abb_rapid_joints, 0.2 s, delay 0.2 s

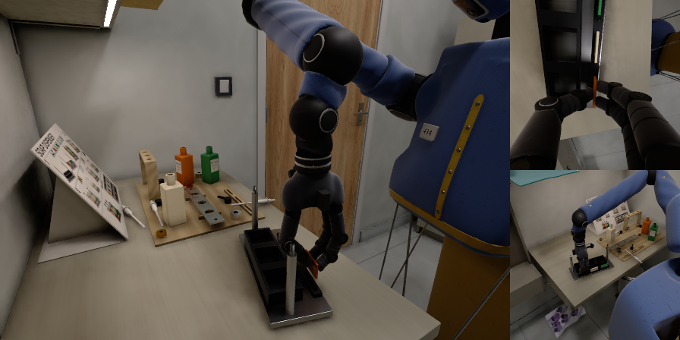R joints 118 3 -109 111 -63 23 14, 567 176 80, -6 -1 -100, -100 -8 6, 0, tips 0 -12 175, 15 9 178, -15 9 177. Torso joints 559. Base. Camera 752 593 401, -17 -93 -31, -98 18 0
MoveAbsJ [117.7,3.0,-108.6,111.1,-63.4,23.0,14.1], vmax, fine, tool0;
g_MoveTo 0.0;
Set_thumb [0.0,-11.7,175.5];
Set_index [15.2,8.8,177.5];
Set_middle [-15.2,9.1,177.0];
Set_torso [559.0];
Set_base [0.0,0.0,0.0];

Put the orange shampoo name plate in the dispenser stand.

MoveAbsJ [117.0,3.0,-108.9,111.4,-63.1,21.8,14.3], vmax, fine, tool0;
g_MoveTo 0.5;
Set_thumb [0.0,12.5,161.9];
Set_index [15.2,-11.3,167.5];
Set_middle [-15.2,-9.7,167.5];
Set_base [0.1,0.0,0.0];
